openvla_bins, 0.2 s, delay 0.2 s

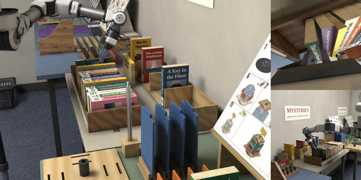R -169 -146 1753, -43 90 8, 25 20 -95, 28. Base. Camera 630, -2 -93 -37

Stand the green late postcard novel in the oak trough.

128 135 129 128 129 128 99 128 128 128
